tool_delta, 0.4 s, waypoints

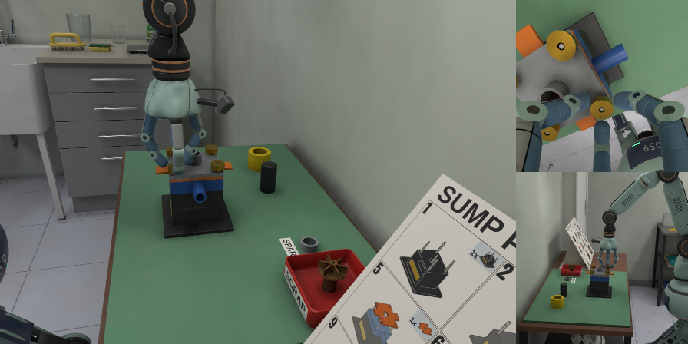R -129 285 597, 0 100 1, -68 1 -73, 30, tips 0 -23 147, 20 11 146, -20 12 147. Base. Camera 435, 3 45 90, 100 -6 0

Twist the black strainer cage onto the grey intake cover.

R503451475500500486518t500489500i509505500m492505500
